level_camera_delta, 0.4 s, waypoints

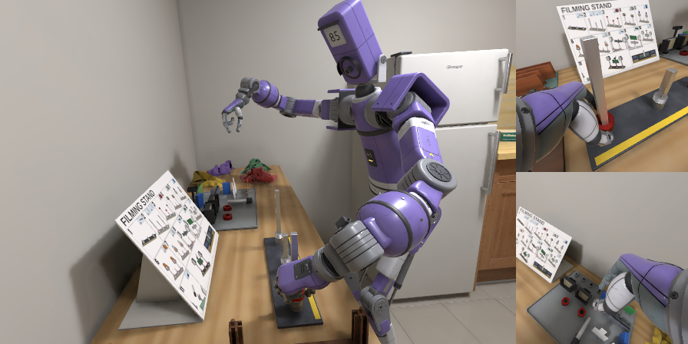R -116 121 1231, 6 97 -25, -97 0 -26, 11, tips 15 28 124, 15 65 125, 6 43 74, -10 41 65. L 58 429 548, 3 90 43, 100 0 -6, 26, tips 15 -19 125, 15 -75 125, 7 -44 65, -10 -42 58. Base. Camera 1283, -2 25 97, 100 6 0

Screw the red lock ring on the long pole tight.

R501500500500500500501t500500500i500500500m500500500r500500500 L502499500500440499501t500501500i500500500m500500506r500501505 B500500500
